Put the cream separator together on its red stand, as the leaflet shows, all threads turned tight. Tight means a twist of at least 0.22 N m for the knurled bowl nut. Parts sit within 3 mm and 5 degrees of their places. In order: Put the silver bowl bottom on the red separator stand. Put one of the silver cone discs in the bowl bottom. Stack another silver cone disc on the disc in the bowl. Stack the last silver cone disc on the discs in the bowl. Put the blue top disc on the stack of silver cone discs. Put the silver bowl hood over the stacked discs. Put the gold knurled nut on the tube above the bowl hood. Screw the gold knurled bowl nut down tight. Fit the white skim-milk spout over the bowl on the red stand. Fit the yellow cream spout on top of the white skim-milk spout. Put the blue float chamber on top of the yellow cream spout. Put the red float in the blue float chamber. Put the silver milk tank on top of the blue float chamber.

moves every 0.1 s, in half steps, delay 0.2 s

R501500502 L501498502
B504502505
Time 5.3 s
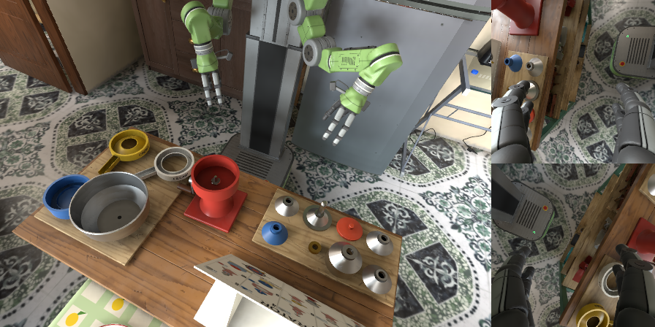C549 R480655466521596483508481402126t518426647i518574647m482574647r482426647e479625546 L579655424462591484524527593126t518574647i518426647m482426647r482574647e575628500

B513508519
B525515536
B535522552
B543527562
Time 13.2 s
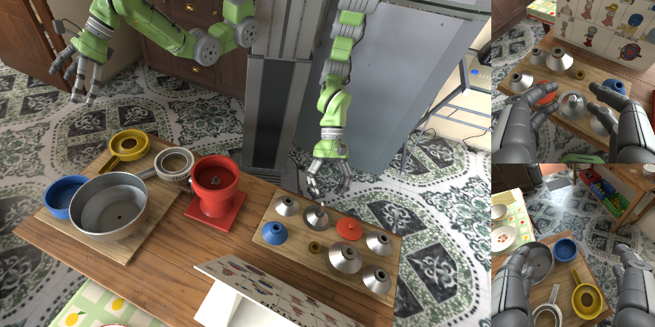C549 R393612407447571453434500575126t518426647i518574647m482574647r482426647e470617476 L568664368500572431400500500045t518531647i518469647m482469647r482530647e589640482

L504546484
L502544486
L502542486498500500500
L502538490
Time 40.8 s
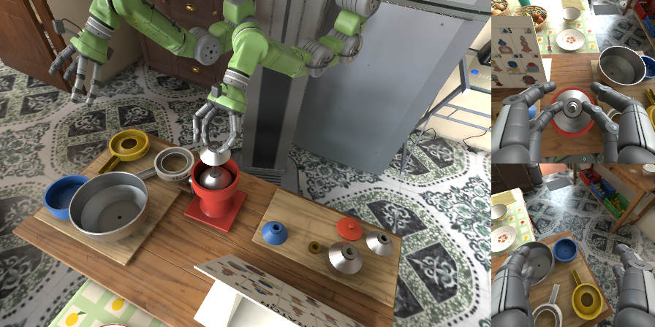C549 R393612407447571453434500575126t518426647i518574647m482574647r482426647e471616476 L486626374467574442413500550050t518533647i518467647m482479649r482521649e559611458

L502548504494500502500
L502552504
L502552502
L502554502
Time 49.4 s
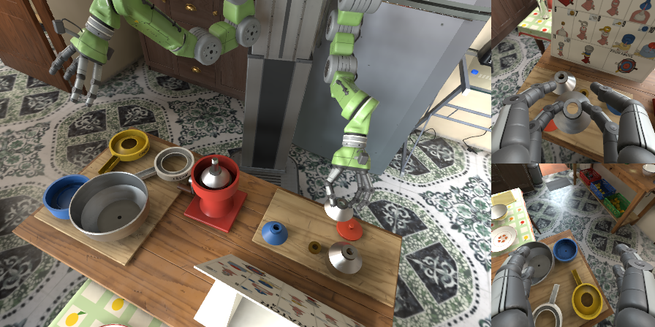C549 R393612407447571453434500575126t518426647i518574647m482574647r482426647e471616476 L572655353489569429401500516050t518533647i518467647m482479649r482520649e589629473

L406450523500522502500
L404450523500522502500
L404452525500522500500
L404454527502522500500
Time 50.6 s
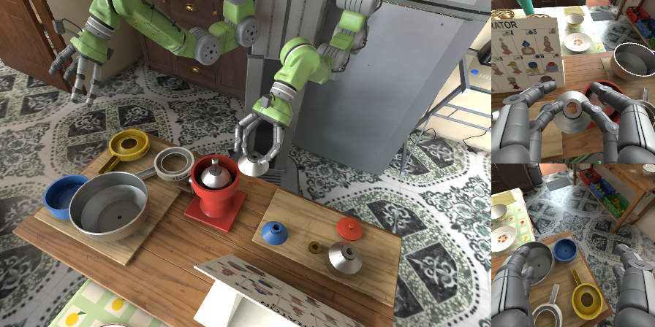C549 R393612407447571453434500575126t518426647i518574647m482574647r482426647e471616476 L508627369458570441419500558050t518533647i518467647m482479649r482520649e575617464

L416486523500518500500
L434492519500514500500
L466496510500508502500
L492498506
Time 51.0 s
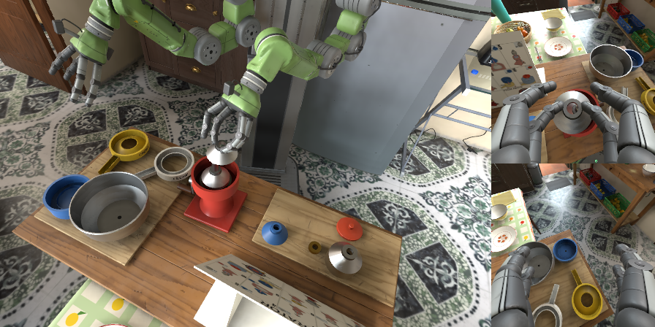C549 R393612407447571453434500575126t518426647i518574647m482574647r482426647e471616476 L488624374451570448427501569050t518533647i518467647m482479649r482520649e566613459

hold
hold
hold
hold
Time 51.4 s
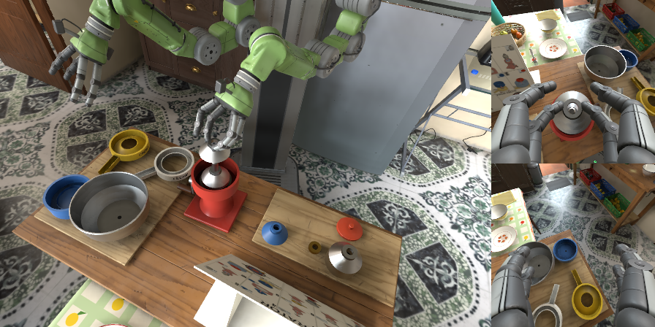C549 R393612407447571453434500575126t518426647i518574647m482574647r482426647e471616476 L485624375449570449429500570050t518533647i518467647m482479649r482520649e564612459

hold
hold
L504498502
hold
hold
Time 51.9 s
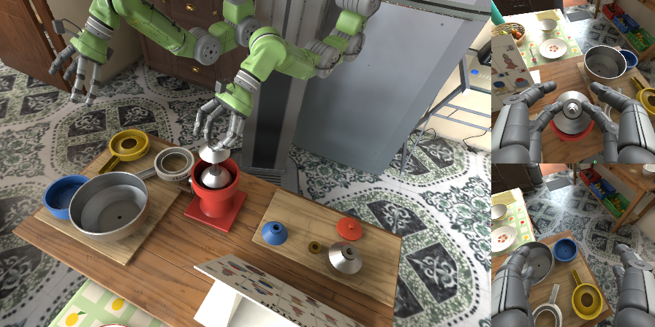C549 R393612407447571453434500575126t518426647i518574647m482574647r482426647e471616476 L485624375449570449429500570050t518533647i518467647m482479649r482520649e564612459

hold
L502518500
L500536500
L502548500
L502548502
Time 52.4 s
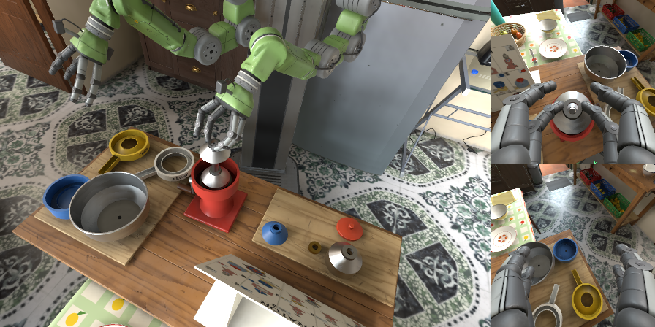C549 R393612407447571453434500575126t518426647i518574647m482574647r482426647e471616476 L485625374449569449429500570050t518533647i518467647m482479649r482520649e565613459

L502548502
L502552504
L502552502
L502550502
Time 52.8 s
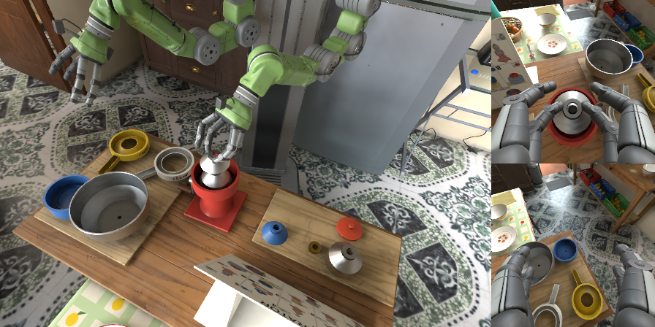C549 R393612407447571453434500575126t518426647i518574647m482574647r482426647e471616476 L485636374449570449429500570050t518533647i518467647m482479649r482520649e566617460

L502540502
L502528502
L502512502
hold
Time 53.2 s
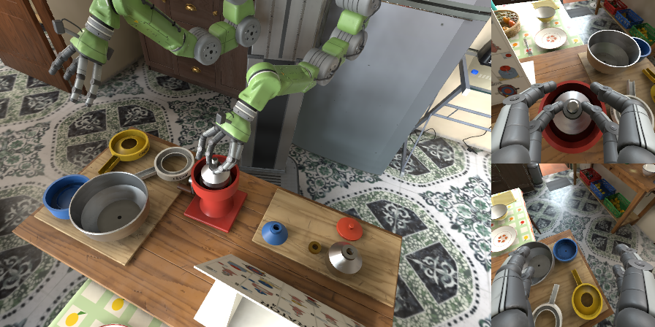C549 R393612407447571453434500575126t518426647i518574647m482574647r482426647e471616476 L485646374449570449429500570050t518533647i518467647m482479649r482520649e567621462

hold
Lm500506498r500494498
Lm500502500r500498500
Lt500501500i500499500m500499500r500501500
L502494502t500502500i500498500m500499500r500501500
L502476502t500503500i500497500m500498500r500502500
L504454502t500503500i500497500m500498500r500502500
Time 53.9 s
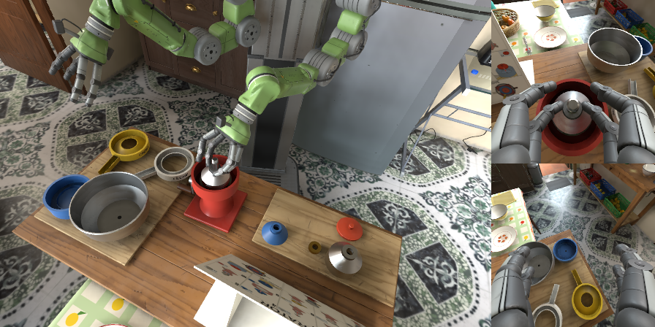C549 R393612407447571453434500575126t518426647i518574647m482574647r482426647e471616476 L485648374449569449429500570050t518533647i518467647m482478649r482521649e567622462

L512434504500496500500t500504500i500496500m500495499r500505499
L526428506500492500500t500501500i500498500m500492498r500508498
L552450506500490500500t500499500i500501500m500490498r500510498
L578484501500488500500t500497500i500503500m500493499
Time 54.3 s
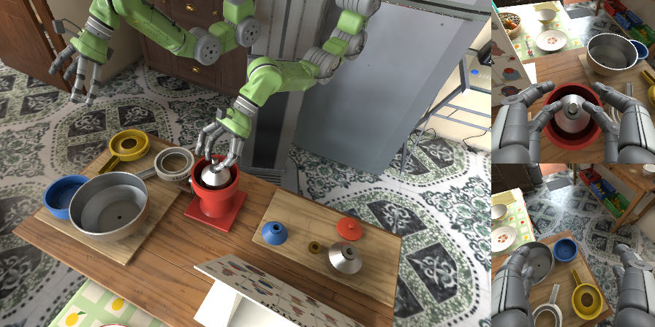C549 R393612407447571453434500575126t518426647i518574647m482574647r482426647e471616476 L486640374450569448428500570057t518537647i518463647m482475649r482524649e567619461

L590520495500486500500t500496500i500504500m500497499r500504499
L590546489500486498500
L582560481500488498500
L574568475500488500500
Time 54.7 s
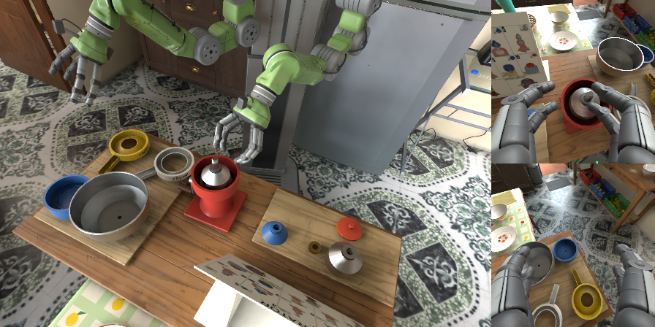C549 R393612407447571453434500575126t518426647i518574647m482574647r482426647e471616476 L500635374454569444423500563054t518535647i518465647m482467647r482533647e573619466

L568570469500486500500
L566574467500486500500
L562574463498486500500
L558576460498486500500
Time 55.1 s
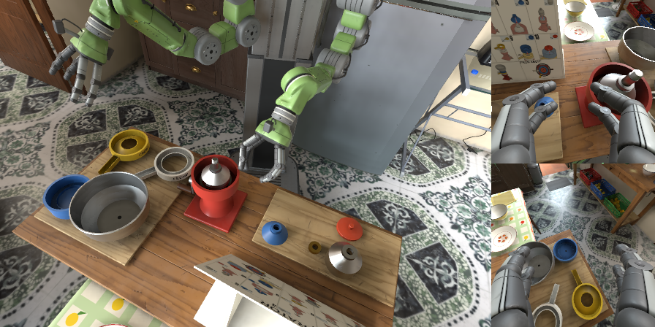C549 R393612407447571453434500575126t518426647i518574647m482574647r482426647e471616476 L516649369460570441417500556051t518533647i518466647m482467646r482533646e580625470

L554574456500486498500
L550572456500488500500
L540562460498490500500
L530548470498492500500
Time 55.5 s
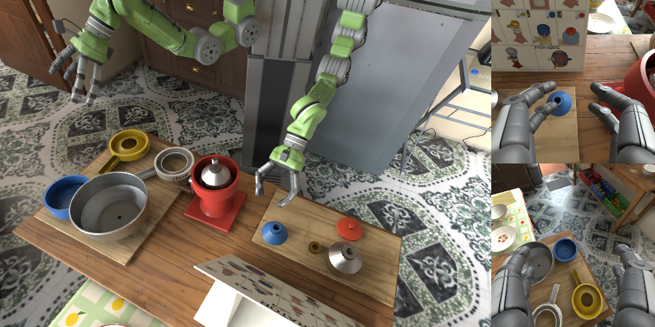C549 R393612407447571453434500575126t518426647i518574647m482574647r482426647e471616476 L528666360466570437412500547051t518533647i518466647m482467646r482533646e582630469

L516524484500494500500
hold
hold
hold
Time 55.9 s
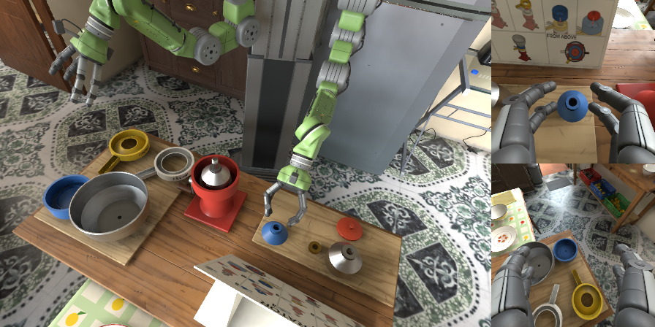C549 R393612407447571453434500575126t518426647i518574647m482574647r482426647e471616476 L534676352470570435409500542051t518533647i518466647m482467646r482533646e582632465

hold
hold
L498514496
L496528492498500500500
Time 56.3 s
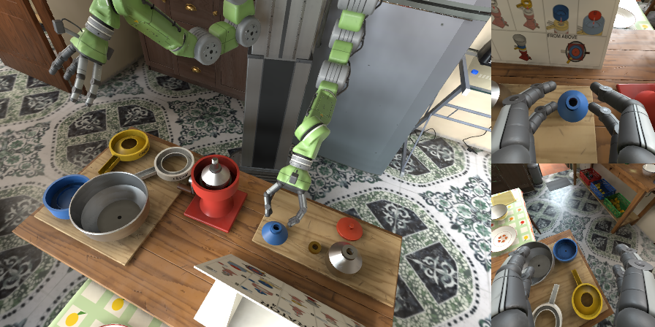C549 R393612407447571453434500575126t518426647i518574647m482574647r482426647e471616476 L534676353470570435409500542051t518533647i518466647m482467646r482533646e582632465

L496536490
L496536490
L496534490
L496528492
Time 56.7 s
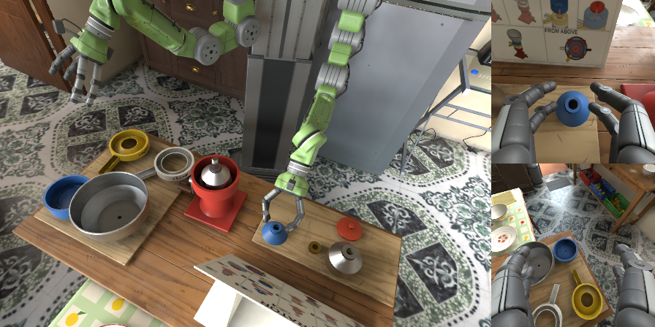C549 R393612407447571453434500575126t518426647i518574647m482574647r482426647e471616476 L533682350470569434409500542051t518533647i518466647m482467646r482533646e581633463

L500518498
hold
hold
hold
